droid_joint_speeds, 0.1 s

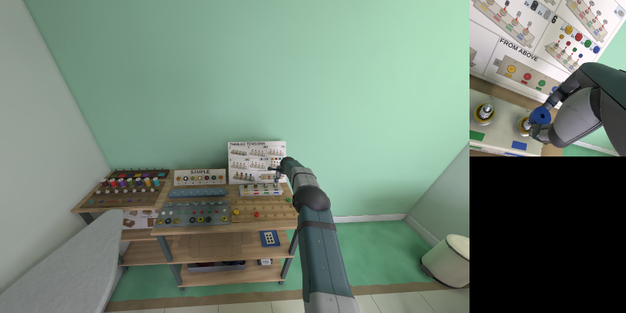R joints 4 61 50 32 9, 836 -28 104, 2 9 -100, 98 -18 0, 13, tips 15 26 124, 15 63 125, 7 44 63. Torso joints 610. Camera 30 180 764, 85 7 -52, 8 -100 0

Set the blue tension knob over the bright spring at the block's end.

[0.00, 0.03, 0.01, -0.04, 0.00, 1.00, 0.000, 0.000, 0.000, 0.000, 0.000, 0.000, 0.000, 0.000, 0.000, 0.000]
